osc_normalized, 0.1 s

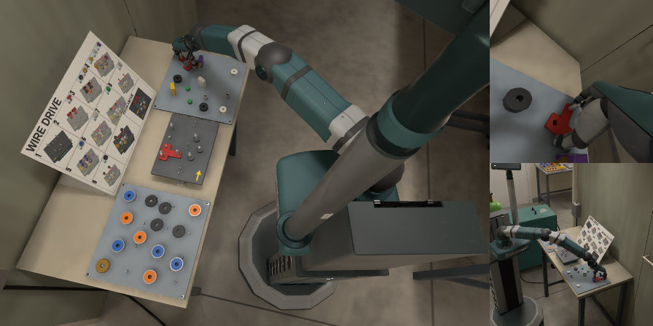R 653 498 874, 10 -9 -99, 65 76 0, 43, tips 15 6 124, 15 85 125, 6 44 66. Base. Camera -196 330 1827, 39 -5 -92, -2 -100 5

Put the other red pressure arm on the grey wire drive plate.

[-0.001, 0.000, 0.026, 0.000, 0.000, 0.000, 0.41, 0.000, 0.000, 0.000, 0.000, 0.000, 0.000, 0.000, 0.000, 0.000, 0.000, 0.000, 0.000]
